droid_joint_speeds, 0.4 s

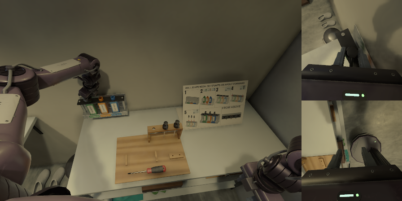R joints 93 72 -114 131 -74 -15 35, 325 -278 231, 2 -4 -100, -92 -38 0, 50. L joints 85 47 -109 54 -71 -18 2, 575 538 224, 6 47 -88, 99 -12 0, 31. Torso joints 920. Base. Head 16 47. Camera 133 22 811, 65 19 -73, 28 -96 0

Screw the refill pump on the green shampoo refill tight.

[0.01, 0.00, 0.01, 0.01, -0.02, 0.01, 0.01, 0.54, 0.24, 0.47, -0.31, 0.69, 0.56, -0.01, -0.85, 0.75, -0.005, 0.000, 0.000, 0.000, 0.00, 0.00]
